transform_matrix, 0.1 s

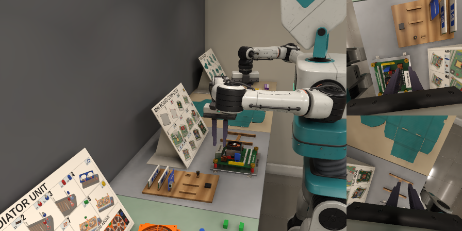R 370 -310 168, 0 0 -100, -97 -23 0, 26. L 421 64 116, 0 -2 -100, 100 2 0, 29. Base. Camera 190 1304 722, 31 -88 -36, -95 -32 -3
right matrix: 0.229 -0.974 0.000 0.370 -0.974 -0.229 0.002 -0.310 -0.002 0.000 -1.000 0.168; gripper: 0.026
left matrix: -0.021 1.000 0.002 0.421 1.000 0.021 -0.018 0.064 -0.018 0.001 -1.000 0.116; gripper: 0.029
base: 0.000 0.000 0.000

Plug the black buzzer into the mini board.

right matrix: 0.229 -0.974 -0.001 0.370 -0.974 -0.229 0.001 -0.310 -0.001 0.001 -1.000 0.168
left matrix: -0.030 1.000 -0.003 0.446 1.000 0.030 -0.006 0.108 -0.006 -0.003 -1.000 0.108
